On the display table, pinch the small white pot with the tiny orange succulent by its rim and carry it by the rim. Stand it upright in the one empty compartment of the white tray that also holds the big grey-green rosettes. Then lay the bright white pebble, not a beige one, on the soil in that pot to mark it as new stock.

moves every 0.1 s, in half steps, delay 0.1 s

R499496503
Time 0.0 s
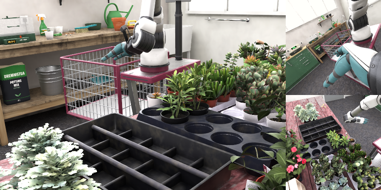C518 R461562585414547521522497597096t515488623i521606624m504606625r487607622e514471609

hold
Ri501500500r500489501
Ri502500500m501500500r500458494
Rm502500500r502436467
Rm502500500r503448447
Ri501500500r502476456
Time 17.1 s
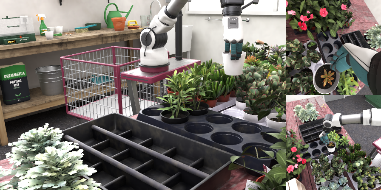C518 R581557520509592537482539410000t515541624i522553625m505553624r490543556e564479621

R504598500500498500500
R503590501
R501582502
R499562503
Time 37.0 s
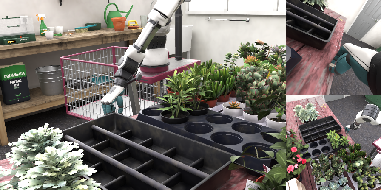C518 R469621545511598486422500438004t515533624i516560625m506544572r490540564e537494591

Rm500500497
Rm500500497r500501498
hold
R503496501
R503494498e518508499
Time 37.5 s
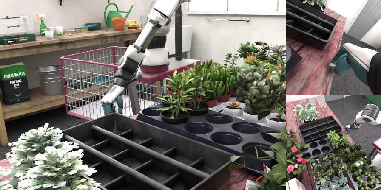C518 R469621545511598486422500438003t515533625i516560626m506544569r490541561e537494591

R507494492
R509492488
R512492489e520504503
R512490489e524508502
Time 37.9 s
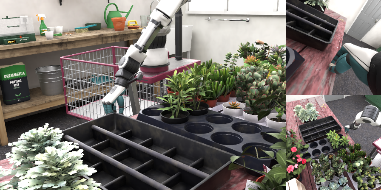C518 R470620543511598486422500438003t515534625i516560626m506544569r490541561e540495591

R510490490
R507490492
R504492495
R502492499
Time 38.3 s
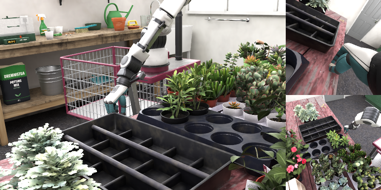C518 R472619541511598486422500438003t515534625i516560626m506544569r490541561e543495592

R501494502
hold
hold
R499488503
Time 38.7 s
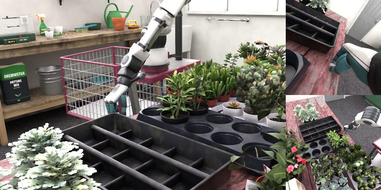C518 R473618540511598486422500438003t515534625i516560626m506544569r490541561e543495592

R501474502501500502500
R501454502501498502500
R501436502501494502500
R500414500501492502500
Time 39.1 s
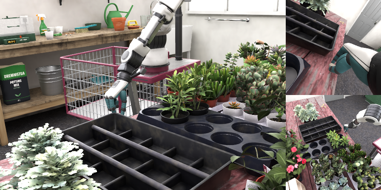C518 R473612540511599487422500437003t515534625i516560626m506544569r490541561e542490595

R500398500503492501500
R500392500504492503500
R502386499504490503500
R506386499504490503500e378410617
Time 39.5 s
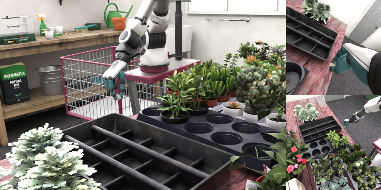C518 R473590540510599490426500432003t515534625i516560626m506544569r490541561e532472611

R509384500502490503500e386430615
R522386499504486503500e417452602
R539394496504484503500e454468581
R560408496505484502500e486478561
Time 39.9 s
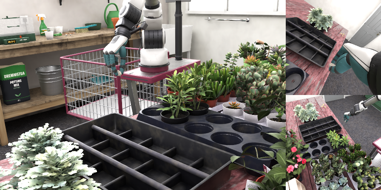C518 R476566539508599493433500426003t515534625i516560626m506544569r490541561e510456635

R577422493506482503500
R591440490506480503500
R603456490506480503500
R609474489505482504500
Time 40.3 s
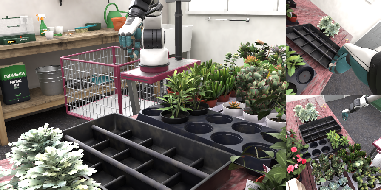C518 R493551538505600499443502418003t515534625i516560626m506544569r490541561e510452646

R613484489505482504500
R614492491506482503500
R612496492506482503500
R614498491505482504500t502504499r500500499
